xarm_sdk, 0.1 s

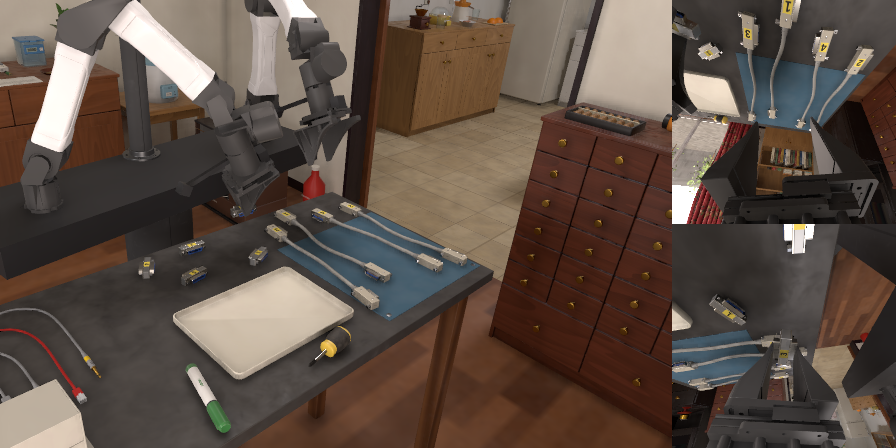R 315 -10 82, 2 44 -90, -93 33 14, 27. L 391 144 178, 47 -9 -88, -7 99 -15, 69. Camera 1087 -762 617, -51 73 -46, 79 60 8
right.set_servo_cartesian([315.2, -10.3, 82.4, 171.4, 24.6, -113.2])
right.set_gripper_position(307)
left.set_servo_cartesian([390.5, 144.4, 177.8, -170.6, 27.4, -171.3])
left.set_gripper_position(782)

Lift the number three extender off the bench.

right.set_servo_cartesian([330.3, -2.1, 119.3, 162.2, 28.0, -125.1])
right.set_gripper_position(193)
left.set_servo_cartesian([379.7, 134.1, 177.8, -171.5, 38.9, -181.4])
